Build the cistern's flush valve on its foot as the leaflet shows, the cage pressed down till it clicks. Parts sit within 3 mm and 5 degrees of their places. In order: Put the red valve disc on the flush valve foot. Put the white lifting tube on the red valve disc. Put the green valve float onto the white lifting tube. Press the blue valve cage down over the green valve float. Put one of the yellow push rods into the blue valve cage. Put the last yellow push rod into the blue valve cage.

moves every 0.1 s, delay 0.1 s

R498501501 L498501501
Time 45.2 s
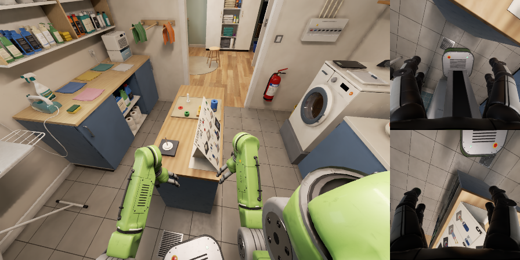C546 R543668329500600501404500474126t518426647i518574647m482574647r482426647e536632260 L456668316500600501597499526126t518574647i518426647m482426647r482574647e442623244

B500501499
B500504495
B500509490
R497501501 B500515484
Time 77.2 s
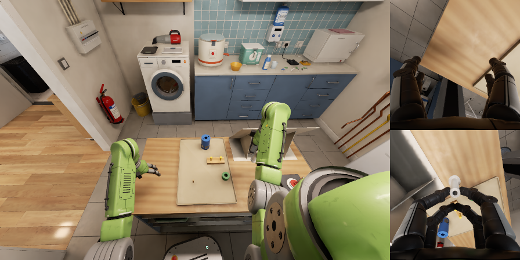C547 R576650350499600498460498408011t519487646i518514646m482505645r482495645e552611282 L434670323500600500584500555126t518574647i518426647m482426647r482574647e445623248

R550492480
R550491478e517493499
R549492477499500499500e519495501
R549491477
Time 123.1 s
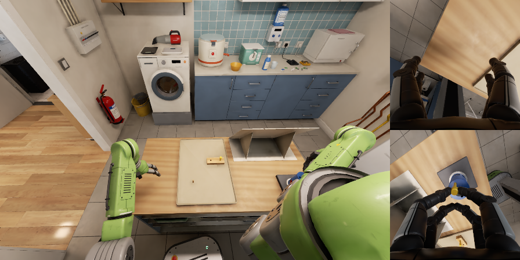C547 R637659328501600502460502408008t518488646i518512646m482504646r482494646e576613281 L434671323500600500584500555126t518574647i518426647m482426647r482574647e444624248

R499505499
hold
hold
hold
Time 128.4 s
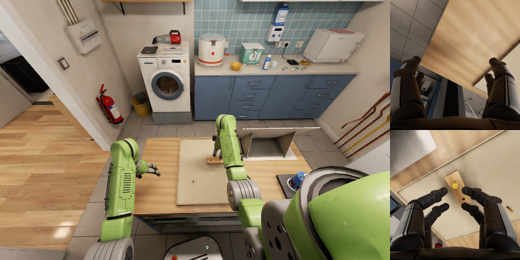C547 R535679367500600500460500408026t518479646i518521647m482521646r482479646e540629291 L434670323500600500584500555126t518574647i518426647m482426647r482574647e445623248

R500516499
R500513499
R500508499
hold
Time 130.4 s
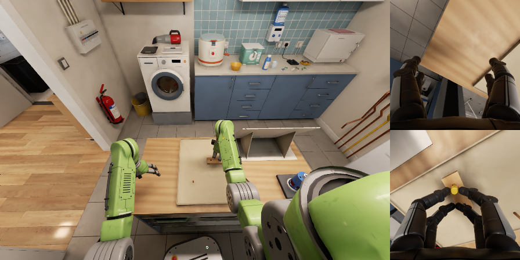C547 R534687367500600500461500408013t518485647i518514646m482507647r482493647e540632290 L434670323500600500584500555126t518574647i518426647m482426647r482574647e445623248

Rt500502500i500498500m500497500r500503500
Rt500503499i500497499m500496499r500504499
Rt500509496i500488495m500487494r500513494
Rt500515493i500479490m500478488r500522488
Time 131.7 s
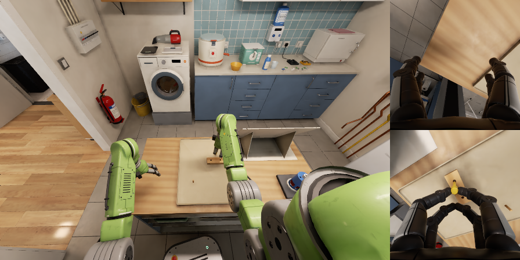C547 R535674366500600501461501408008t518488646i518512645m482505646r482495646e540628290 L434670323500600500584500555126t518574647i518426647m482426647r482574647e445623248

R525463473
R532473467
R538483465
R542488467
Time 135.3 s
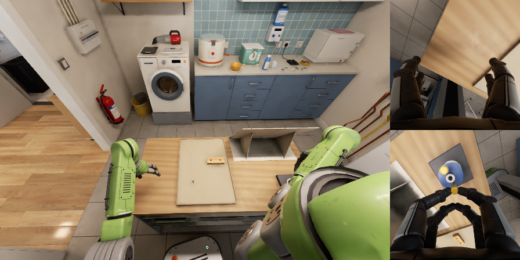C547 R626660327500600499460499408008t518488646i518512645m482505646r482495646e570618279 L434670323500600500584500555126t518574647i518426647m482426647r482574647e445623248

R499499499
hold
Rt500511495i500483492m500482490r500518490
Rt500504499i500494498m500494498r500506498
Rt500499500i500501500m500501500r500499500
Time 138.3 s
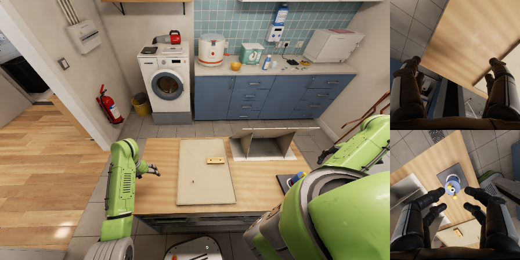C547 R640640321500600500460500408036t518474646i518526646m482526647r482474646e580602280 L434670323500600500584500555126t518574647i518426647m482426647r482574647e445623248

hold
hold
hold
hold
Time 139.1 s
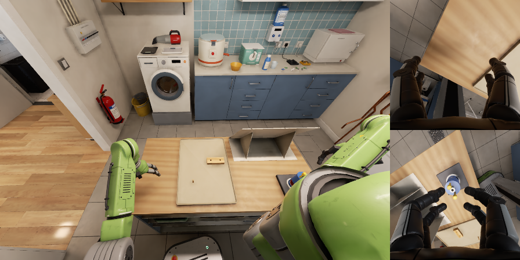C547 R640640321500600500460500408036t518474646i518526646m482526647r482474646e580602280 L434670323500600500584500555126t518574647i518426647m482426647r482574647e444623248

done
